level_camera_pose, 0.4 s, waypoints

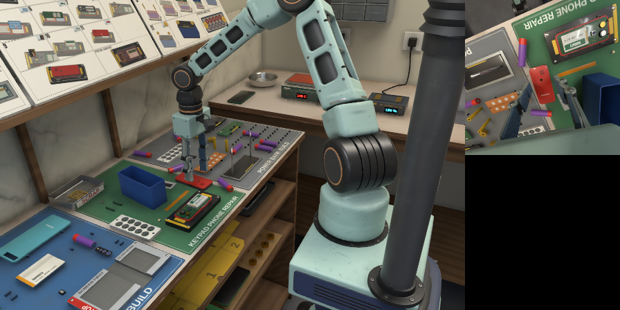R -128 570 977, 0 100 -1, -56 -1 -83, 56. Base. Camera 623, -2 47 88, 100 4 0
R468642494500600499444499417056 B500500500

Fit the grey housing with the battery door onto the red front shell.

R468644495499600500444500417056
